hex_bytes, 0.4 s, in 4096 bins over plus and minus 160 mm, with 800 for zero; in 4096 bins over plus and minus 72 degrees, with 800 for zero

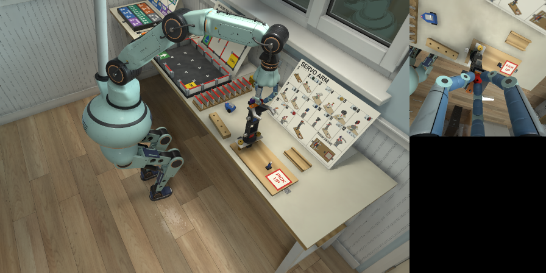R 232 708 818, 0 100 0, 41 0 -91, 13, tips 0 -15 146, 12 7 146, -13 7 147. Base. Camera 1734, 1 75 66, 100 -2 0

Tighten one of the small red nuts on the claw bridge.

8008038058017FF864FFF80086B7C878F7BA79E8787C07A3800800800
